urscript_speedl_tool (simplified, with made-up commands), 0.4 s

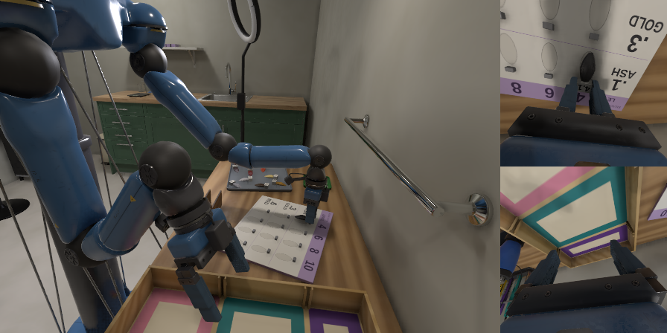R -31 351 309, 41 89 -18, 40 0 92, 94. L 221 501 737, 0 100 0, 41 0 91, 25. Base. Camera 540, 1 39 92, 100 -2 0

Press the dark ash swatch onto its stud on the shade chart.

right: speedl(in_tool([0.000, 0.000, 0.000, 0.00, 0.00, 0.00]), a=5)
right: rq_move(0)
left: speedl(in_tool([0.000, 0.000, 0.059, 0.00, 0.00, 0.00]), a=5)
left: rq_move(224)
set_base([0.000, 0.000, 0.000])
